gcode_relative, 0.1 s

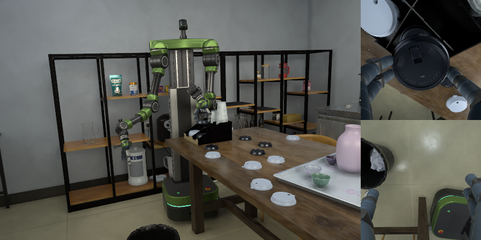R 464 -544 693, 0 0 -100, -97 -26 0, 126, tips 0 -74 145, 12 73 147, -12 73 147. L 431 26 932, 3 0 -100, 69 73 2, 77, tips 0 47 146, 12 -47 147, -12 -47 147. Base. Camera 2313 -525 1276, -97 20 -17, 21 98 -5

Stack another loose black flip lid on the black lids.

T2 G91 G1 X-1.8 Y-1.0 Z-11.4 A0.0 B0.2 C0.0 S62.2
